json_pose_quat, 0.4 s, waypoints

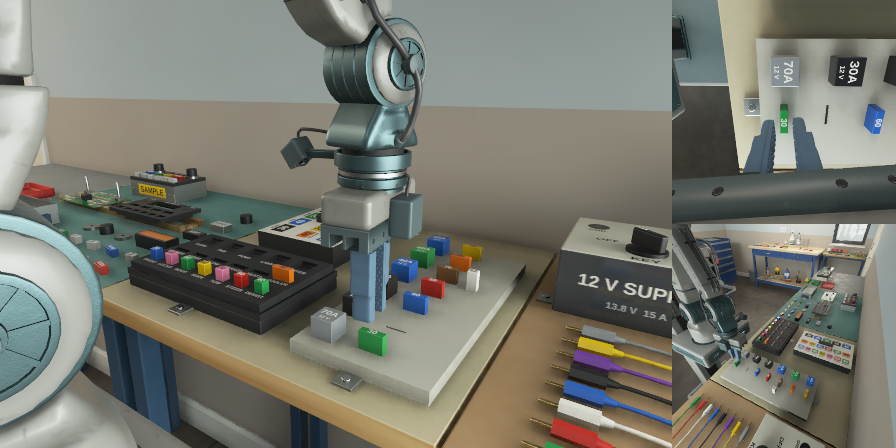R 349 -87 69, 0 0 -100, 100 10 0, 17. Base. Camera -12 -294 275, 79 54 -29, 57 -82 0
{"arm": {"position": [0.349, -0.087, 0.069], "rotation": [0.000, -0.672, -0.741, 0.000], "gripper": 0.017}, "base": [0.000, 0.000, 0.000]}

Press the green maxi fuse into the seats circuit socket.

{"arm": {"position": [0.349, -0.091, 0.063], "rotation": [0.000, -0.706, -0.708, 0.001]}}
